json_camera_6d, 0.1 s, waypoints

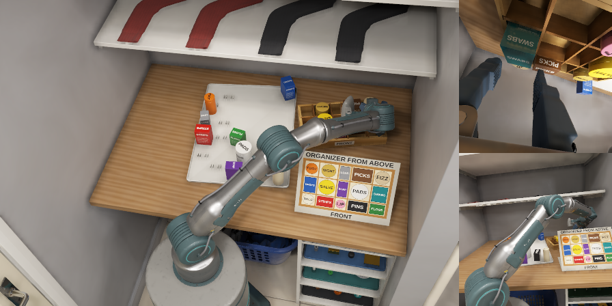R 488 -166 1862, 3 -22 97, -100 5 5, 59. Base. Camera 1526, -9 -60 -79
{"arm": {"position": [0.488, -0.166, 1.862], "rotation": [0.061, 0.974, 0.219, -0.998, 0.052, 0.046], "gripper": 0.059}, "base": [0.000, 0.000, 0.000]}

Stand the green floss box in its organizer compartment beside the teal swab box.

{"arm": {"position": [0.422, -0.161, 1.860], "rotation": [0.015, 0.991, 0.134, -0.996, 0.003, 0.086], "gripper": 0.059}, "base": [0.001, 0.000, 0.000]}
